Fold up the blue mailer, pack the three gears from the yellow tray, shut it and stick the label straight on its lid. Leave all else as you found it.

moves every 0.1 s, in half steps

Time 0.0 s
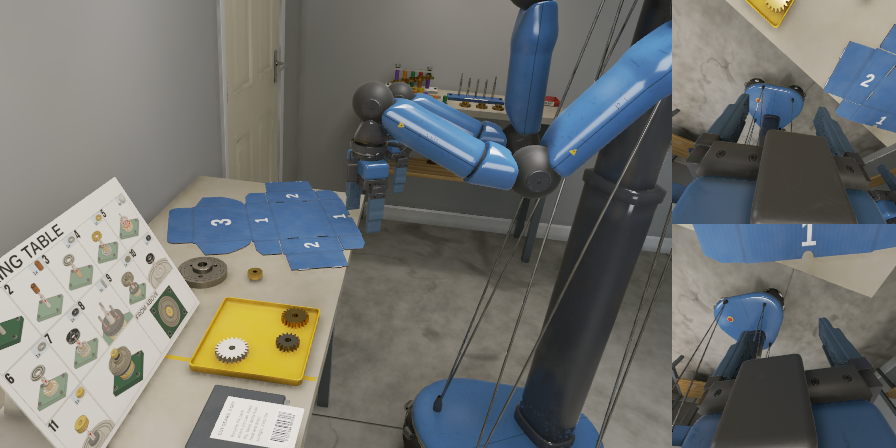C528 R544643580500600500466500594094e621605572 L521624487500600500465500594094e596590478

hold
B500498499
B501492497
B502483495
B502474493
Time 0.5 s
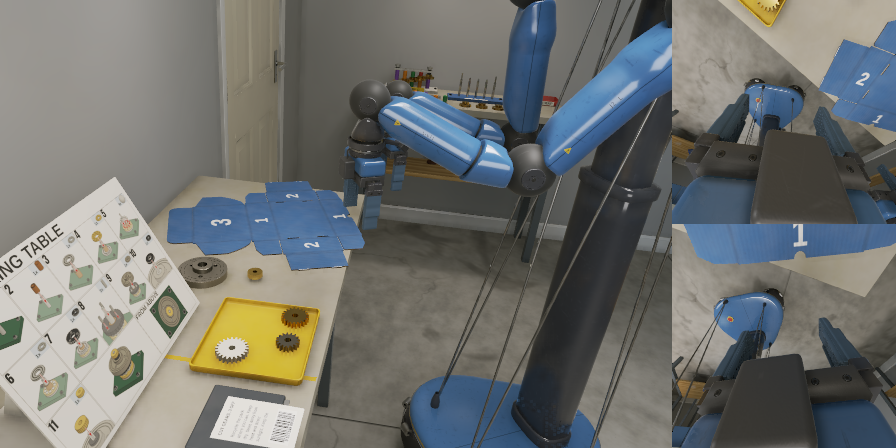C528 R543642585500600501467499594094e619605575 L519624492500600501466499594094e594590482

L496500509 B502467490
B503460488
B504454486
B504450485
B504448484
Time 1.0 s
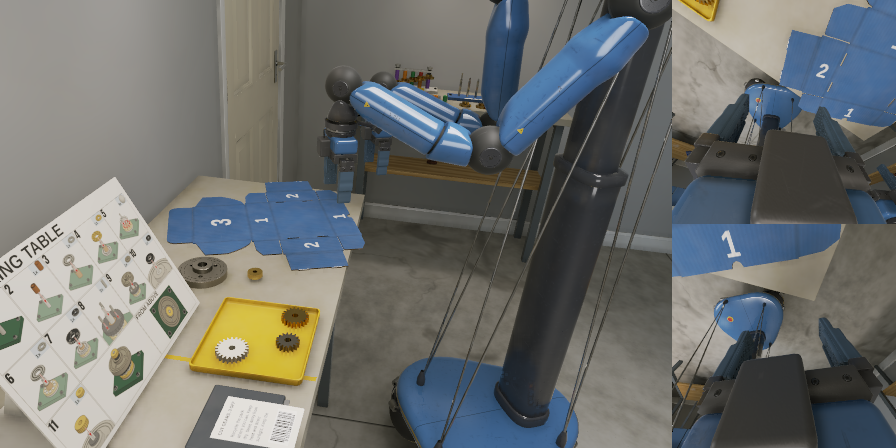C528 R535643614500600500472500596094e612605598 L506624523500600500471500596094e583590505

B504445484
B504443483
B504443483
B504445483
B504448484
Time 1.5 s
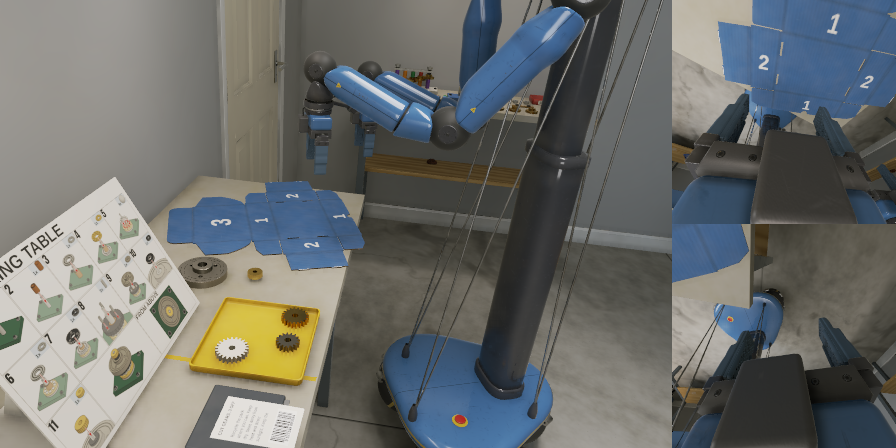C528 R528643650500600500478500598094e604605629 L494624561500600500478500597094e569590539

B504451485
B504456486
B503462488
B502469491
B502476493
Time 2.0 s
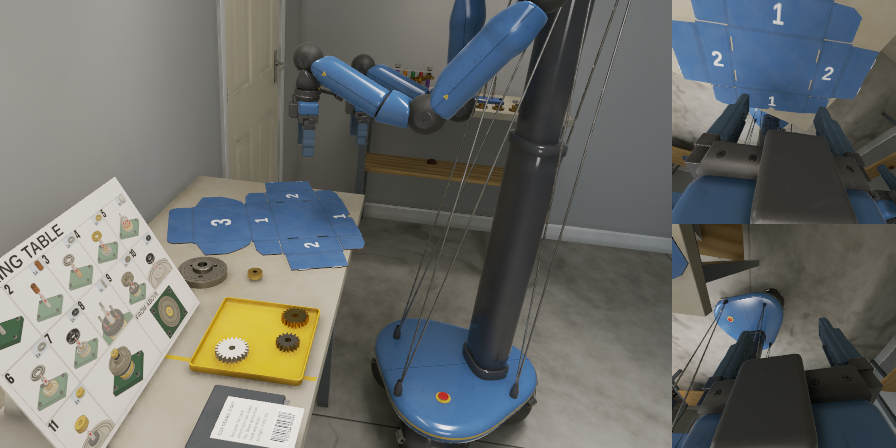C528 R525643676500600500482500598094e600605652 L486624588500600500482500598094e560590564

B502484495
B501492497
hold
hold
hold
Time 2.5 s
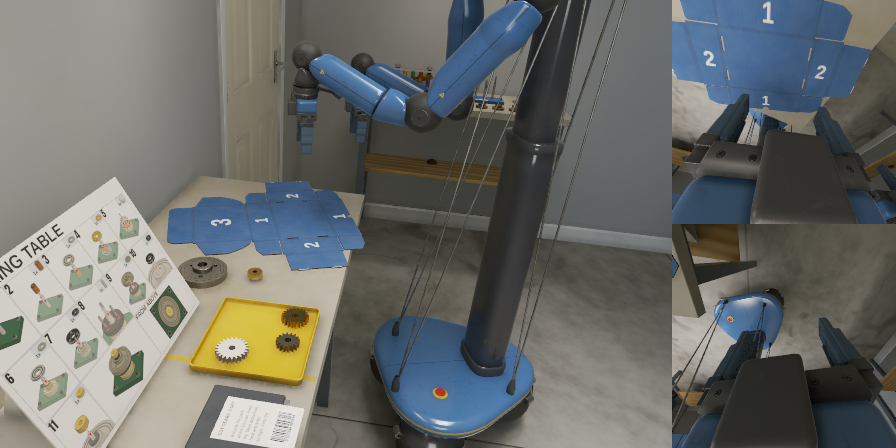C528 R525643678500600500483500599094e599605656 L486624591500600500483500599094e558590569

hold
hold
R496502500500500500460 L498502501500500500460
R478502485500500500460 L497510477498500501460
R460504467499498503460 L493520449499498503460
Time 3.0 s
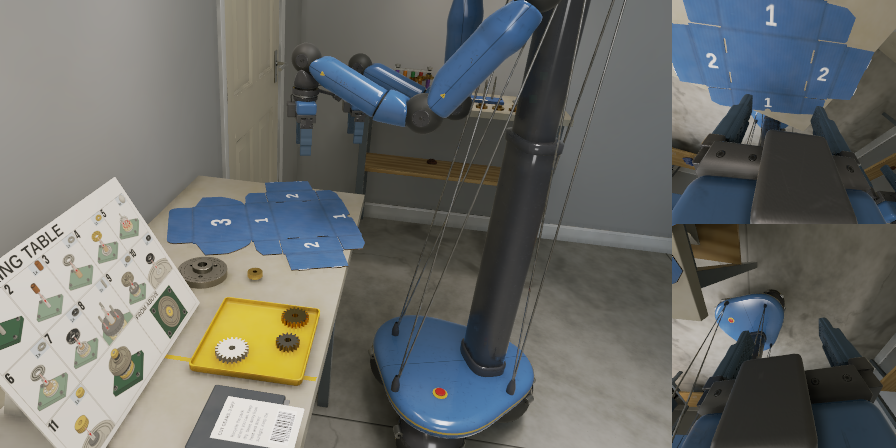C528 R522643677500600500483500599092e598605657 L485625588499600499483501599079e558590568

R441506450 L488528427500498504460
R427506440500498504460 L485534413500498504460
R421508438498498505460 L485536408498496505460
R422510440498498505460 L485538408498496505460
R422508440498498505460 L486538410498498505467
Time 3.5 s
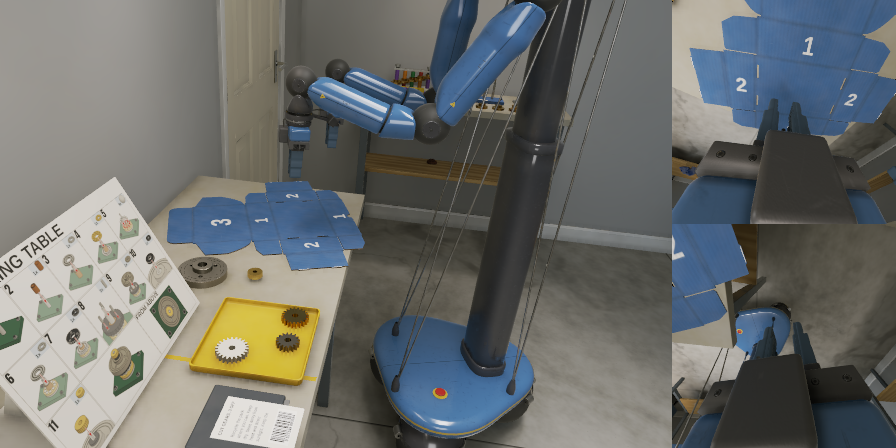C528 R501646660496600500481499598019e583605660 L481635564495600499480500598011e562593558

R422508440497498504500 L486536410498498505500
R421508438497498504500 L486536410498496505500
R421508438498498505500 L485536408497496506500
R422508440498498505500 L485536408497498506500
R422508440498498505500 L486536410498498505500
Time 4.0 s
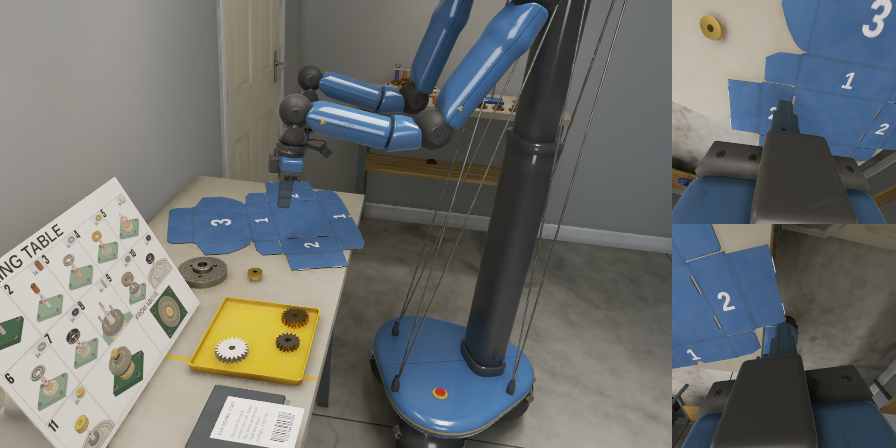C528 R479649643493600499479500598000e564602656 L477646538490599497478500597000e562594549

R421508438498498505500 L488534418498498505500
R422506440498498505500 L490532431498498505500
R422506440498498505500 L492538452
R423508441498496505500 L495544473499498503500
R431510448498496505500 L498550488
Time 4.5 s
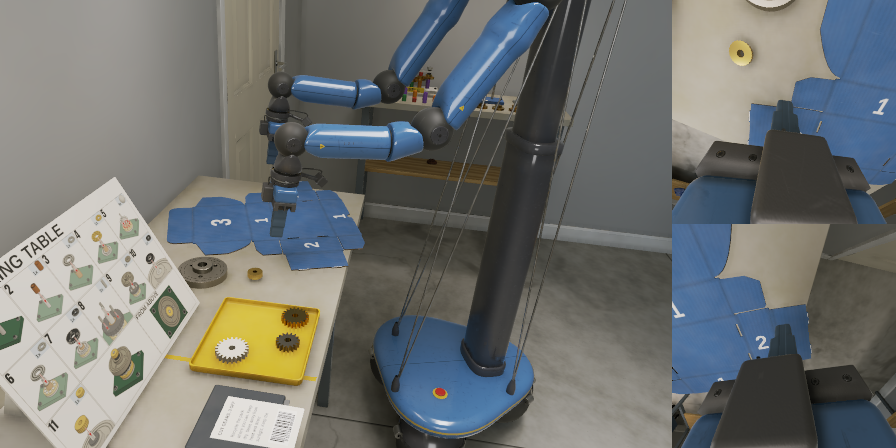C528 R458651626488599497476500597000e544593649 L474657524487599497476500597000e560592543

R446512459 L500550496
R463522472499500503500 L500530500
R478534485499500503500
R492546493 L501498502
R499548498
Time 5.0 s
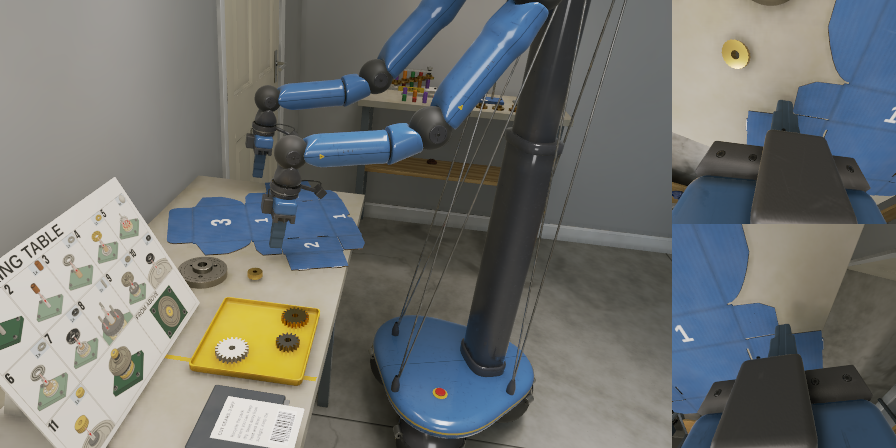C528 R450661620487599497476500597000e533585644 L474663524487599497476500597000e559591543

R501530502
hold
hold
hold
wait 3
R499500498 L502498499
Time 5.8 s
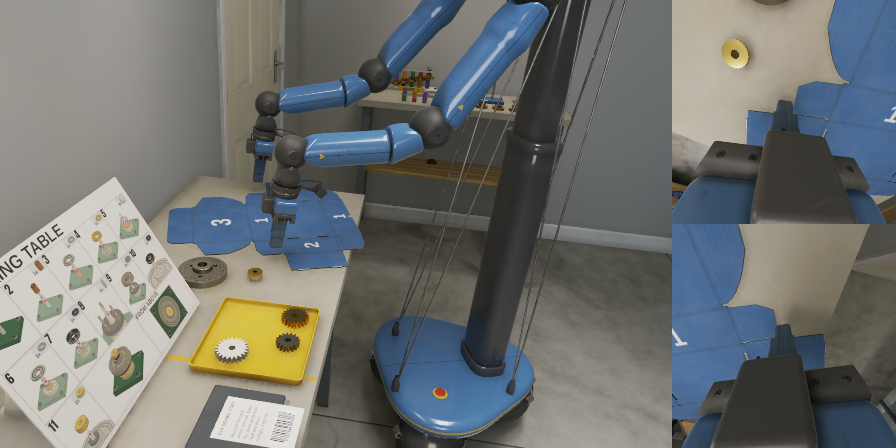C528 R450663620487599497476500597000e533585644 L474663524487599497476500597000e559591543

hold
hold
hold
R501516502 L498516501
R499530503 L496532502
R496530502 L496532502
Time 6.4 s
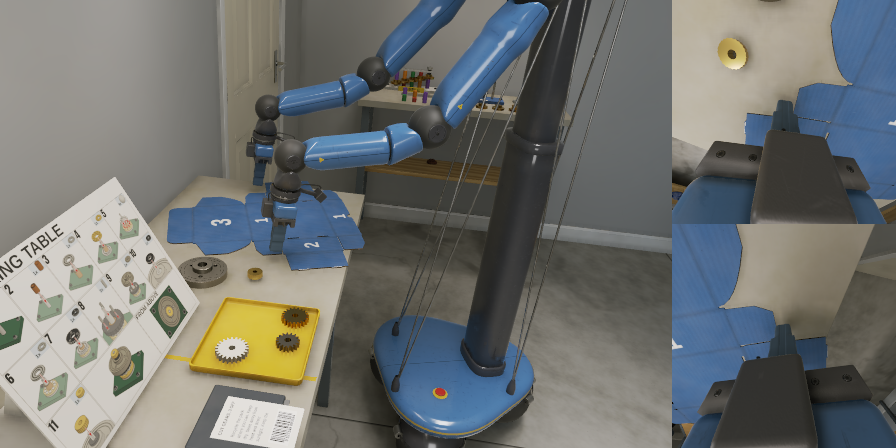C528 R450667620487599497476500597000e531583643 L474666524487599497476500597000e558591543

R496524502 L496526502
R499520503 L498520501
R500514500 L500514500
hold
L500502500
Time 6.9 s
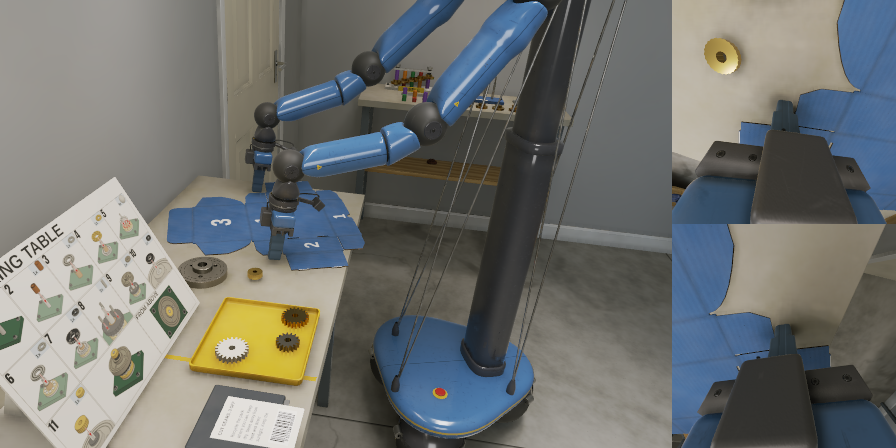C528 R450671621487599497476500597000e527580642 L473671524486599497476500597000e556589542

hold
hold
R500504500 L500504500
R500506500 L500506500
L500508500
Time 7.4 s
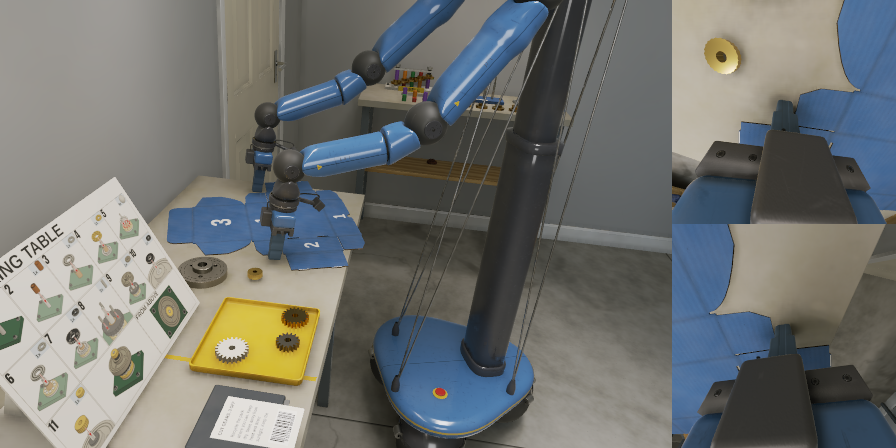C528 R450671621486599497476500597000e527579642 L473671524486599497476500597000e555589542

hold
hold
R502504495
R501500490
R504500486 L499504507
R502498487 L496500514
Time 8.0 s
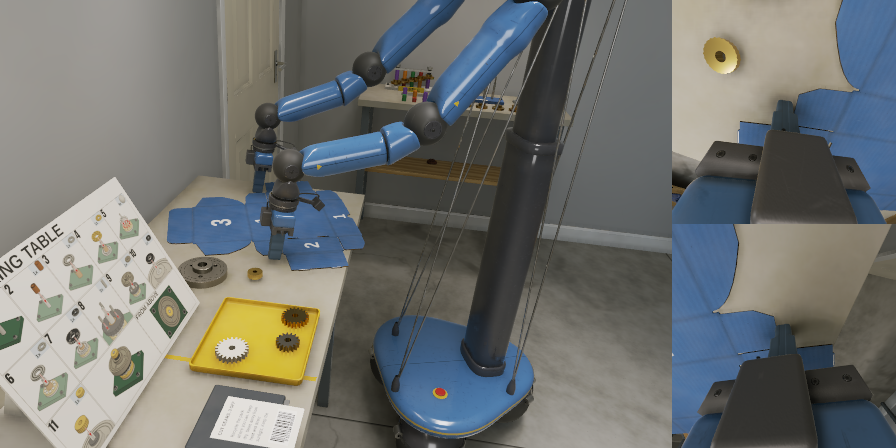C528 R450671619487599497476500597000e528580642 L473671525487599496476500597000e556589542

R500498491 L498500513
R498498496
R501490497
R502478495
R503468489
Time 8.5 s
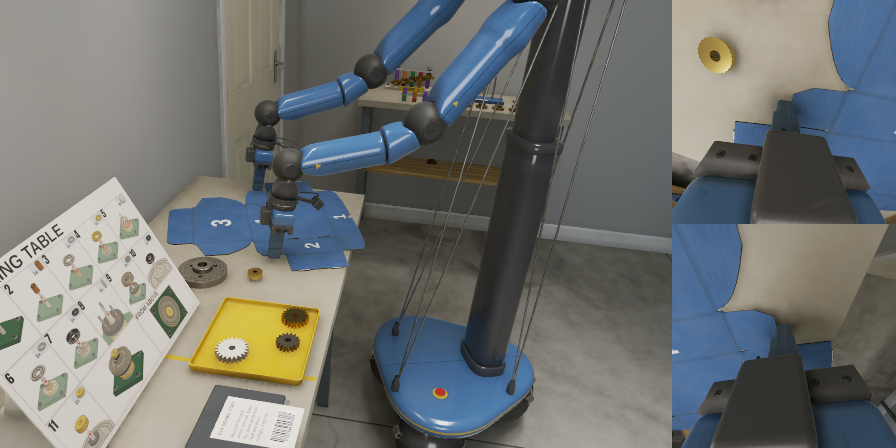C528 R450668618487599497476499597000e529581642 L473671526487599496476501597000e556589543

R504458482
R507454471498500501500
R510458463497500504500
R512468455496500505500
R514480449497500504500
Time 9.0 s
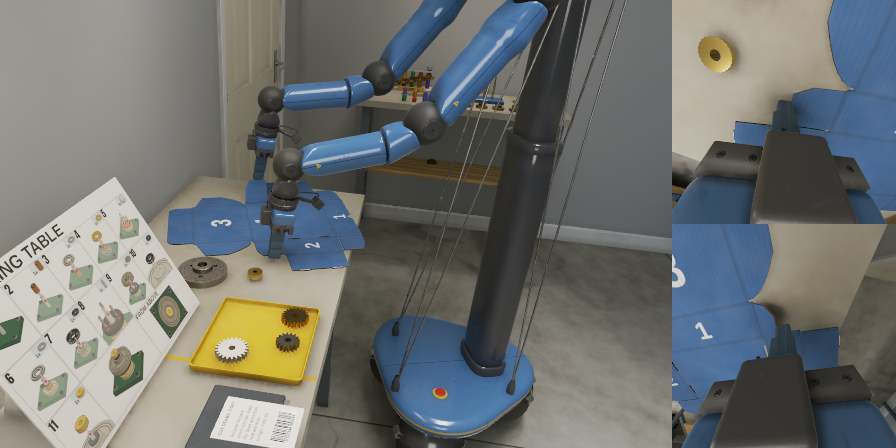C528 R453657610484599496476500597000e535586640 L473671526487599496476500597000e556589543

R515498447497500504500
R511506449498500505500
R513518448498500505500
R515528447497500506500
R512538455
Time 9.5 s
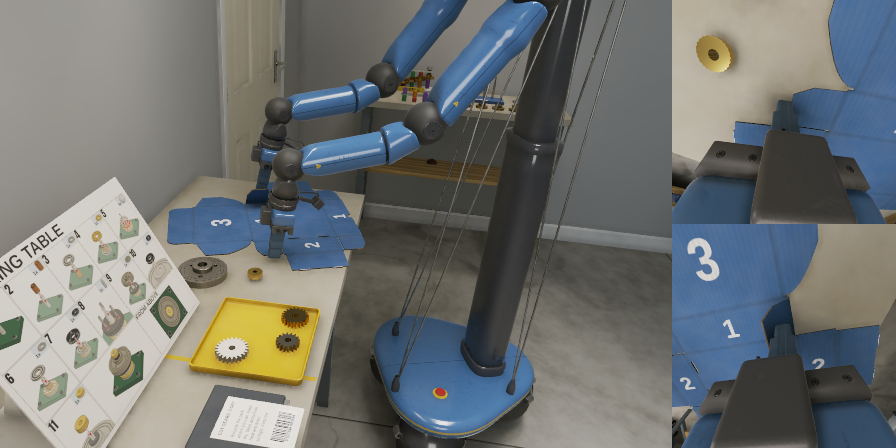C528 R456662595479598495476500597000e538586634 L473671526487599497476500597000e556589543

R508542464499500503500
R506542477499500503500
R502540487 L498500501
R500524496 L498500505
L498498508
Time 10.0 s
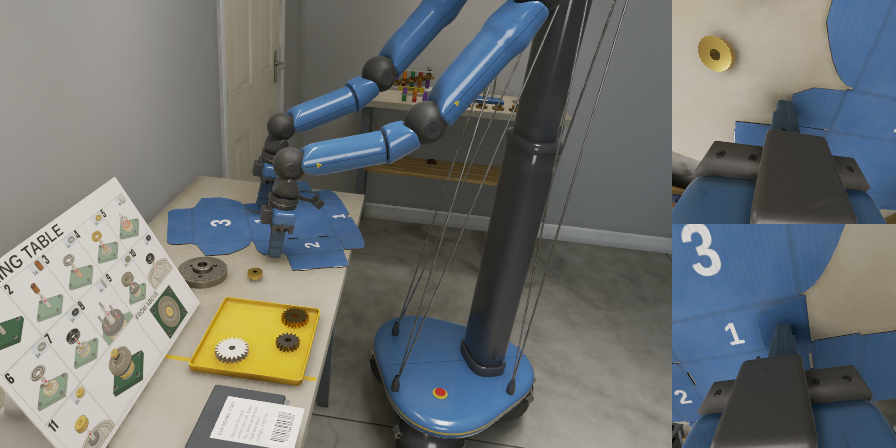C528 R457669591477597495476500597000e534581629 L473671526486599496476501597000e555589543

L496494509
L496484509
L494472514
R504514498498500501500 L493462520
L491458530
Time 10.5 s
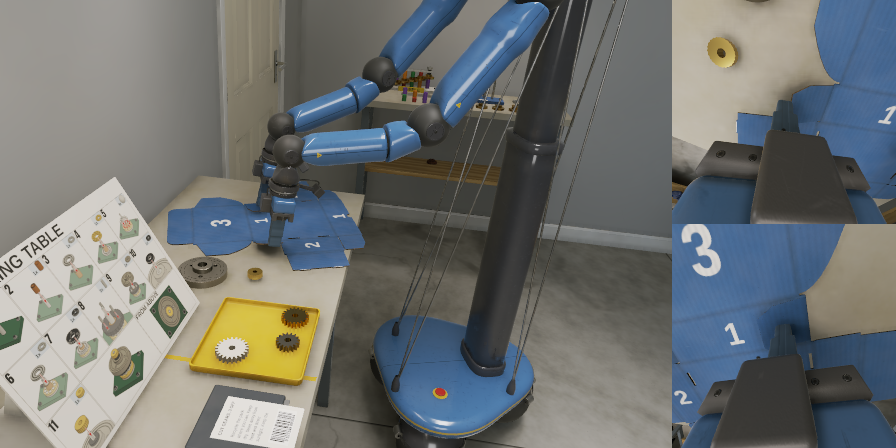C528 R457669591477597495476500597000e534581630 L473663528486599495475501597000e557590544

L489460538
L486472546
L485484551
L484500554
L482510551
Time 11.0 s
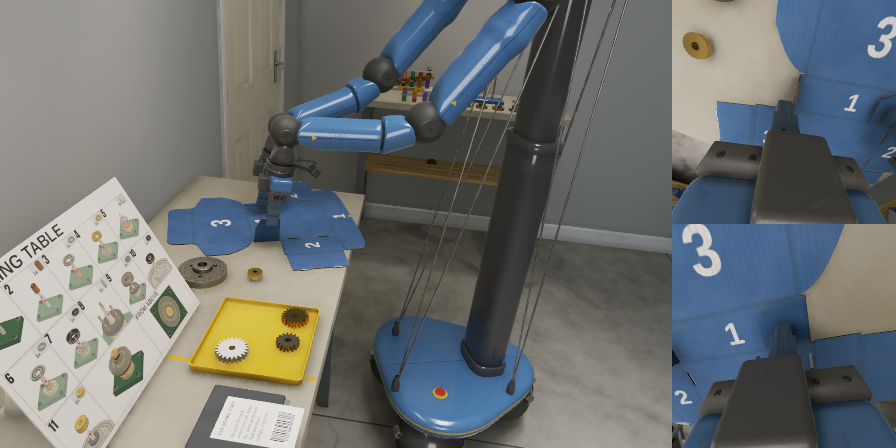C528 R457669591477597494476500597000e535581630 L470657541487599496476500597000e557590549

L483522552
R503510501 L485530551
R502486499502500495500 L486538546
R504456498501500490500 L489544535
R500426496501500490500 L493544522
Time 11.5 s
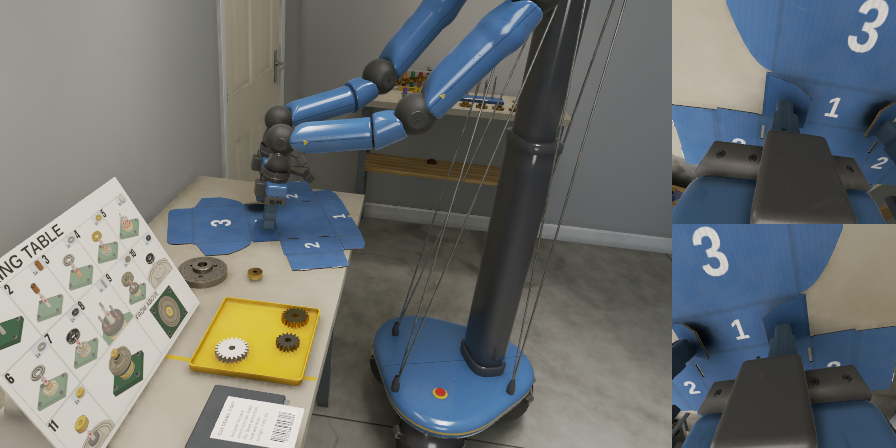C528 R457662590482598495476500597000e535582630 L466667553487599496476500597000e551587554

R504418498503500489500 L499534512
R509440504502500492500 L501492506
R520470512 L501454506
R543492529501500497500 L497426504
R562504544 L501420502
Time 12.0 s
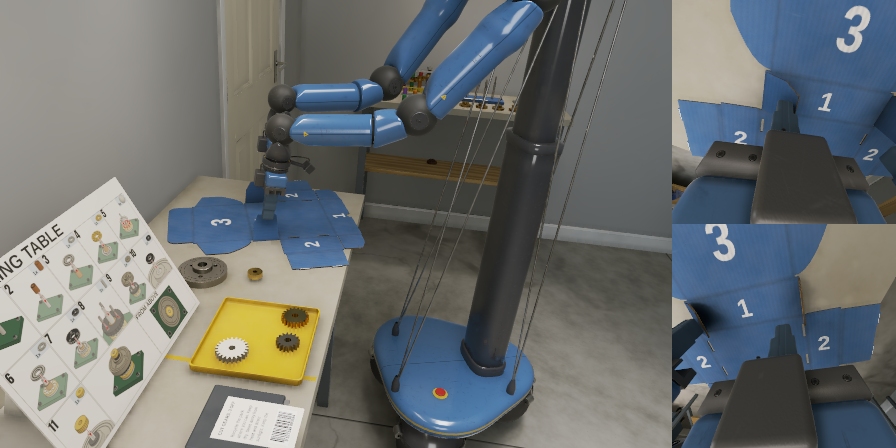C528 R464652594487599497476500597000e540587633 L466658554486599497476500597000e552588555

R570512558 L510440501
R567516570 L524468498
R558522582 L552492495
R550528589 L577504491
R550532589 L588512482
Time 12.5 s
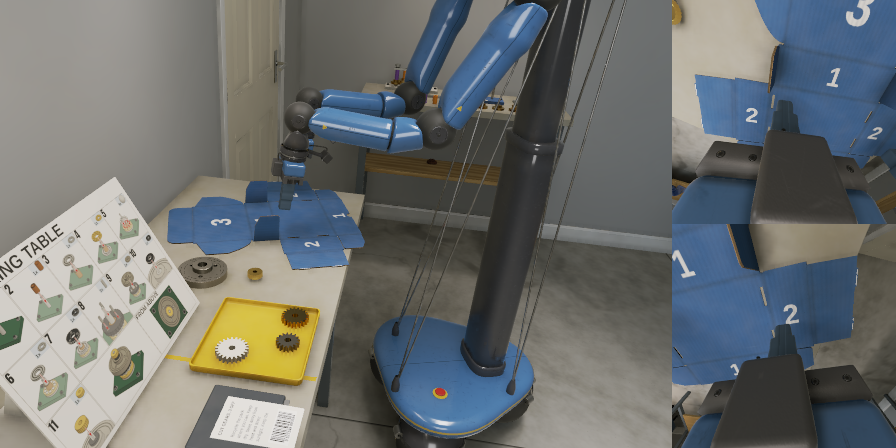C528 R480658616487599496476500597000e560600647 L479652553486599497476500597000e564595554

R553532583 L589518471
R559532568 L587524455
R562534553 L586528445
R559532539 L586530445
R552528529 L585532452
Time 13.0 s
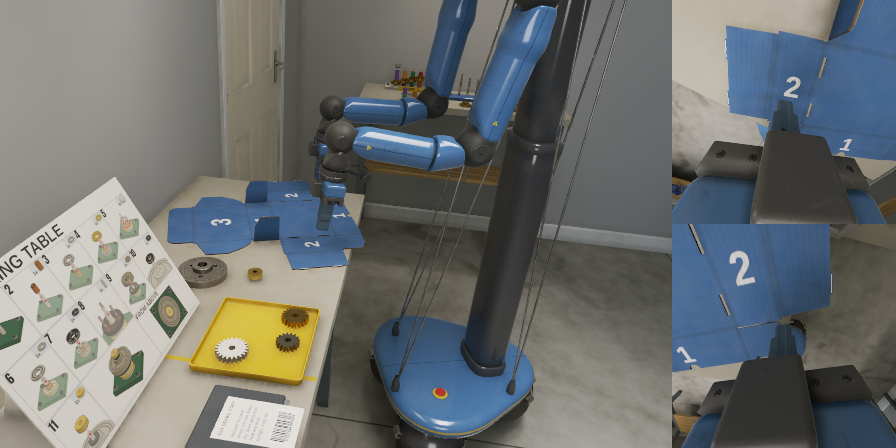C528 R497666631487599496476500597000e579605657 L503660540486599497476500597000e588603551

R529516516 L584534466
L579534482
L571532493
R498500501 L557528497
L533516498
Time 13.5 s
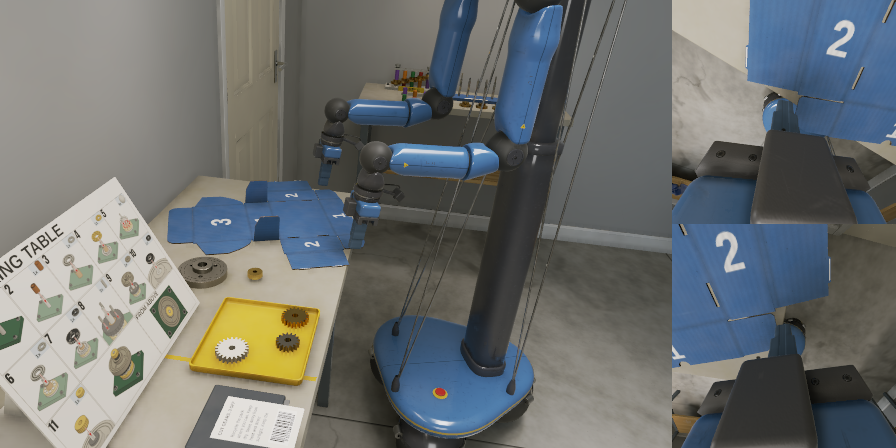C528 R499668633487599497476500597000e583605658 L522668536486599497476500597000e608605554

hold
hold
hold
hold
R499504503500498500500 L501504506
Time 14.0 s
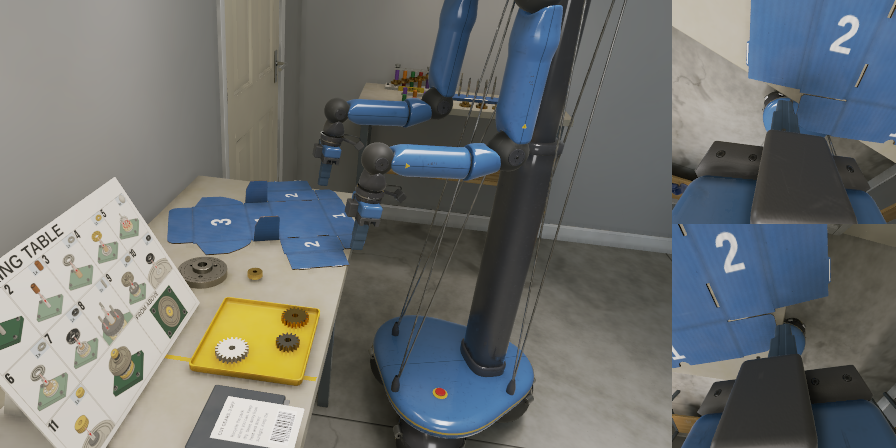C528 R499668633487599497476500597000e583605658 L522668536486599497476500597000e609605554

R497510504 L501508511500498500500
R498514501 L501514511
R500516496 L499516507
R501510490 L499510507
R503502489 L498502508
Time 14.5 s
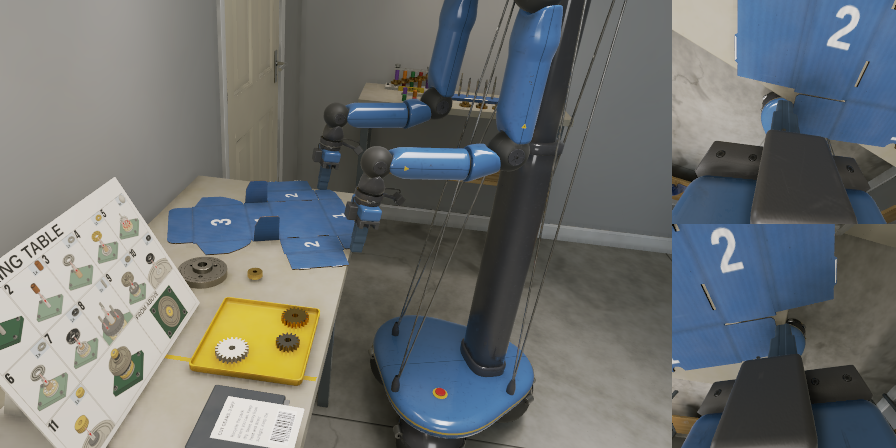C528 R499671632487599497475500597000e582605658 L523671539487599496475500597000e609605554

R502498492 L498500505
hold
R503490496
R502480495
R502468492
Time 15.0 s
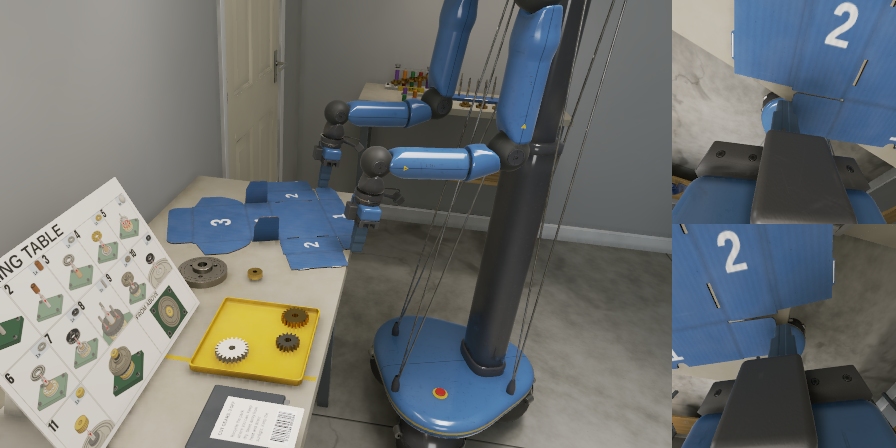C528 R499668631487599497475499597000e583605658 L522671539487599496475501597000e609605554

R503460485
R506456474
R510456463
R512466455
R515480451
